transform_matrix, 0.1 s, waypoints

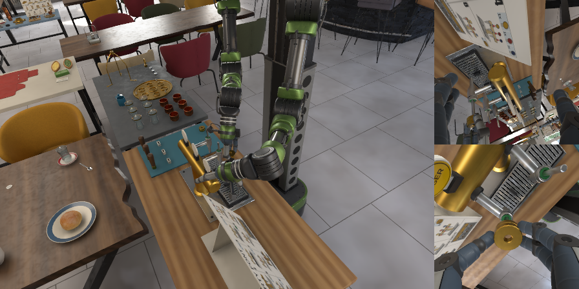R 447 242 262, -6 -3 -100, -79 -61 6, 29, tips 0 -23 145, 12 23 146, -12 23 146. L 584 360 293, 7 -54 -84, 83 -44 35, 126, tips 0 75 146, 12 -74 147, -12 -74 147. Base. Camera 893 893 1003, -39 -65 -66, -82 57 -8
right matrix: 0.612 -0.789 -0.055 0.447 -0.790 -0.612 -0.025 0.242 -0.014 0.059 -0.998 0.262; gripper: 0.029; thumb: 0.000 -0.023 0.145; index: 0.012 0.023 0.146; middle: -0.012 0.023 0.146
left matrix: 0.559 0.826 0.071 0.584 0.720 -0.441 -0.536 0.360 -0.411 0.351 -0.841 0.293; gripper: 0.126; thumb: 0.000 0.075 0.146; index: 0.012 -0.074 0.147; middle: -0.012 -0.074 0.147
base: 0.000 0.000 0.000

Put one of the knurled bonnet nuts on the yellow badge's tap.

right matrix: 0.610 -0.791 -0.058 0.446 -0.792 -0.609 -0.024 0.241 -0.016 0.061 -0.998 0.248; gripper: 0.015; thumb: 0.000 -0.008 0.140; index: 0.012 0.011 0.143; middle: -0.012 0.011 0.143
left matrix: 0.561 0.824 0.077 0.584 0.725 -0.444 -0.527 0.359 -0.400 0.351 -0.846 0.293; thumb: 0.000 0.075 0.145
